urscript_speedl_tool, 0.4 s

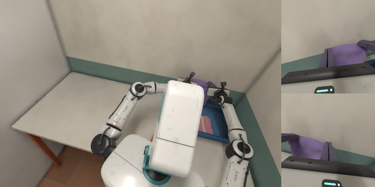R 562 630 807, 11 26 96, 99 0 -11, 2. L 405 629 849, 39 34 85, 91 0 -42, 2. Base. Camera 887, 5 69 72, 100 -7 0

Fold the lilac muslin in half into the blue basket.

speedl(in_tool([-0.050, -0.002, 0.008, 0.00, 0.00, 0.00]), a=5) # right
rq_move(251) # right
speedl(in_tool([-0.050, 0.001, 0.012, 0.00, 0.00, 0.00]), a=5) # left
rq_move(255) # left
set_base([0.000, 0.000, 0.000])
